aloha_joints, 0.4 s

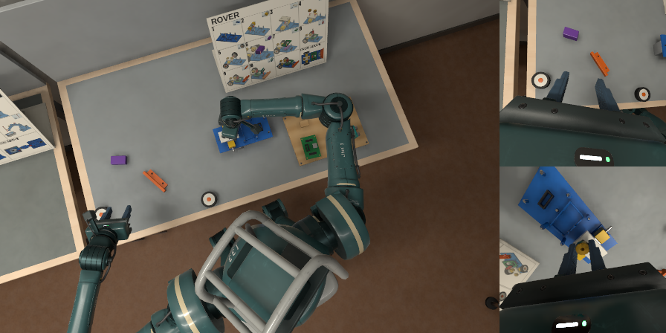R joints 85 32 -89 95 -94 89 -165, 474 -120 901, -1 0 -100, -74 67 1, 22. L joints 54 100 -57 133 -97 46 14, 402 332 973, 56 -25 -79, -41 -91 0, 50. Torso joints 365. Base. Camera 167 -7 2008, 15 -9 -99, -49 -87 0
[0.935, 1.739, -1.003, 2.317, -1.697, 0.807, 0.251, 0.46, 1.484, 0.566, -1.553, 1.664, -1.638, 1.552, -2.882, 0.20, 0.365, 0.000, 0.000, 0.000]

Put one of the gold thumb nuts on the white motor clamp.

[0.935, 1.740, -1.002, 2.318, -1.697, 0.807, 0.251, 0.46, 1.465, 0.558, -1.567, 1.657, -1.656, 1.538, -2.881, 0.00, 0.365, 0.000, 0.000, 0.000]
